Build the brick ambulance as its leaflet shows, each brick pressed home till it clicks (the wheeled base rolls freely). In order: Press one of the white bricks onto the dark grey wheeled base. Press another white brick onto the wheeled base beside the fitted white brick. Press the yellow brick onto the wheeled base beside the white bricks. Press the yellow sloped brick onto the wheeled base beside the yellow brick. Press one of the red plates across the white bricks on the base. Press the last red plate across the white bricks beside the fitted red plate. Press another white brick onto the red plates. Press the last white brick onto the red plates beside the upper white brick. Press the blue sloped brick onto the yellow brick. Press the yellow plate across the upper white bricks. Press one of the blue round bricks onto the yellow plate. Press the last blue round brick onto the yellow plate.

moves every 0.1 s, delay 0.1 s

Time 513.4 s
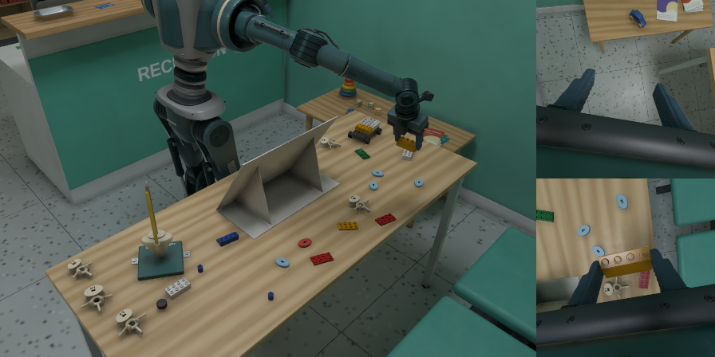C537 R612693555525593527573500431062e530612545 L502664793549585519537499407078e406640763

hold
hold
hold
hold
R498505514
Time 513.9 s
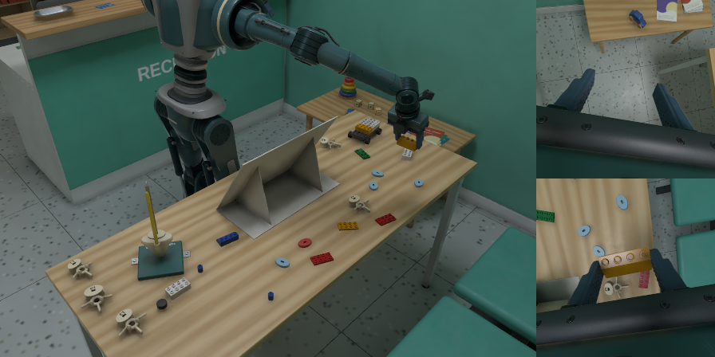C537 R612693555525593526573500431062e530612545 L502664793549585519537499407078e406640763

R496511529
R494514539499499500500
R493516545
R493517547501499500500
R493518547501499500500
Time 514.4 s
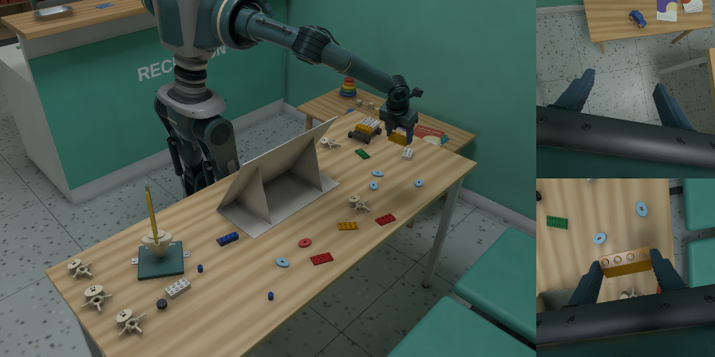C537 R609701577525593526573500432062e532612547 L502664793549585519537499407078e407640763

R493517547500499500500
R493517547500499500500
R493517547500499500500
R493517547500499500500
R493517547500498500500
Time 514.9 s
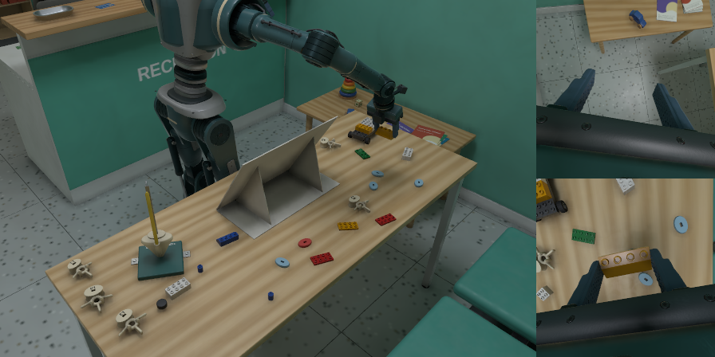C537 R605711603524593527575500434062e539618554 L502664793549585519537499407078e407640763

R493517547
R493517547
R493517547500499500500e517514525
R493517547
R494516547500499500500
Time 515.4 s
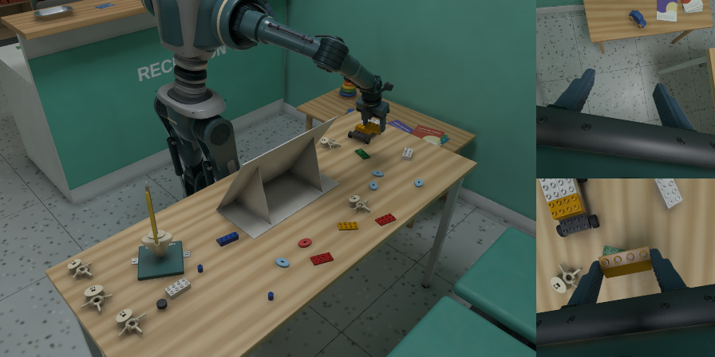C537 R601720630524593527576500435062e548626567 L502664793549585519537499407078e407640763

R492518546500499500500
R493518545
R494517540500499499500
R494516535
R496516525500499500500
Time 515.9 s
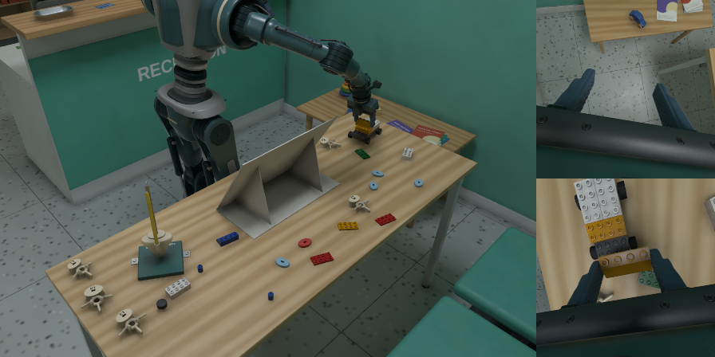C537 R597730653524593528578499437062e554636583 L502664793549585519537499407078e407640763

R497515516
R498509508
hold
R500500500
hold
R500502500
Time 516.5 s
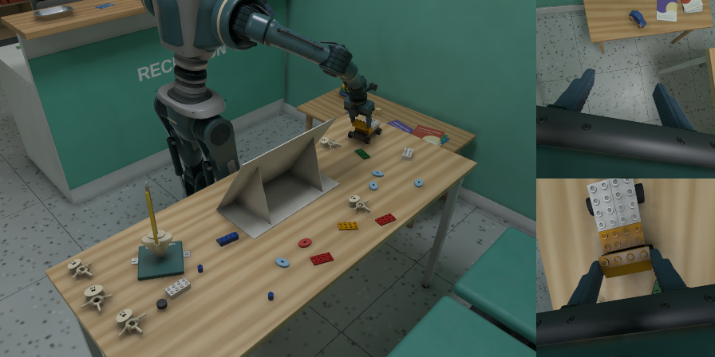C537 R596734657523593528578499437062e554639588 L502664793549585519537499407078e407640763

R500510500501500500500
R500518501
R501517501
R501510501
R501507500
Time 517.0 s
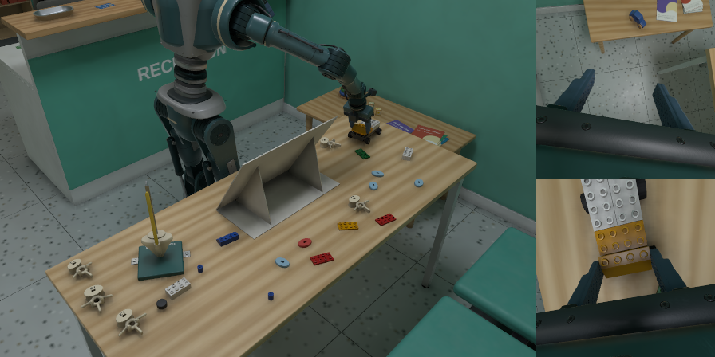C537 R596741658523593529578500437062e554643591 L502664793549585519537499407078e407640763

R500506500
hold
hold
hold
R499500500
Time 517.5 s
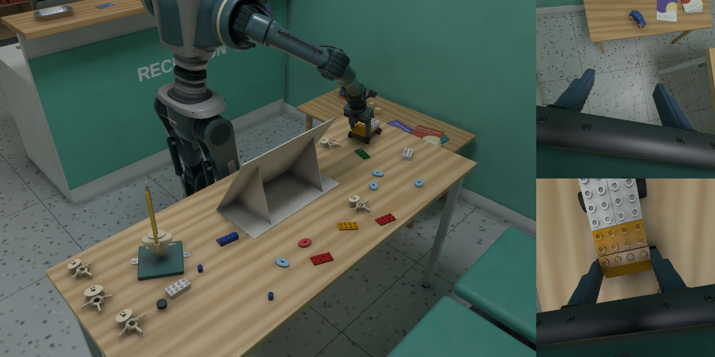C537 R596742658523593529578500437062e553644592 L502664793549585519537499407078e407640763

R499498500
R501497501
R501498501
R500502501
R500505501
